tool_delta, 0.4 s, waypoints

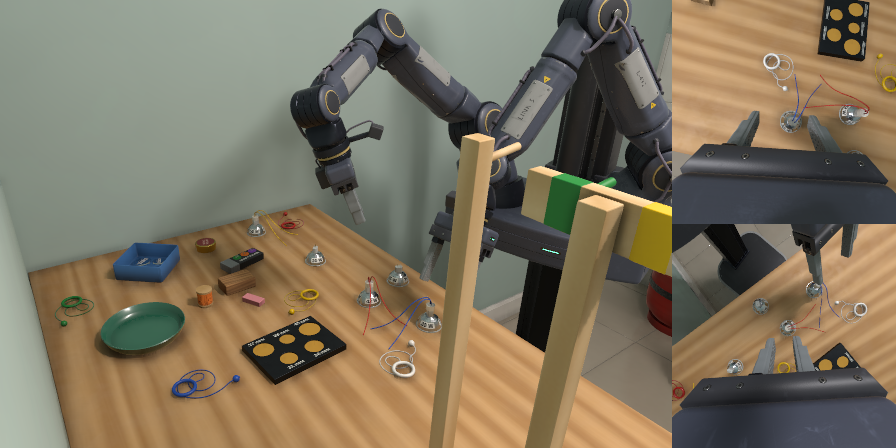R 44 409 928, 36 93 1, 5 0 -100, 25. L 199 502 826, -37 87 -34, -67 0 74, 70. Base. Camera 606, 0 42 91, 100 0 0

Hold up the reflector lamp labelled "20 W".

R546551505507479475500 L471475497479525527500 B500500500
